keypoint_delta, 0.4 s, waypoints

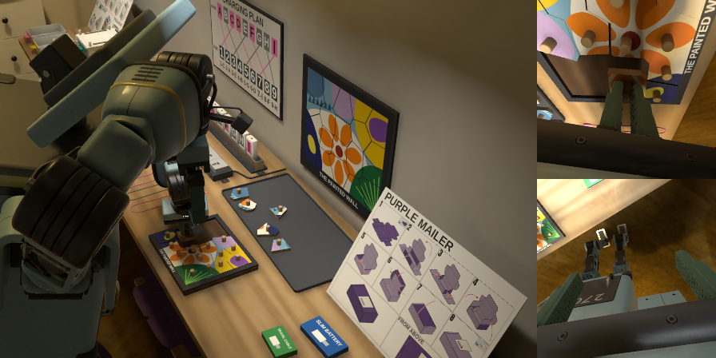R -124 579 848, 0 100 0, 22 0 -97, 110. L -219 1007 1312, -7 92 38, -98 0 -20, 11. Base. Camera 1873, 0 54 84, 100 0 0

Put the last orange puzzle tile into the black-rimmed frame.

R500500500 L500504500505500501496500499 B500500500
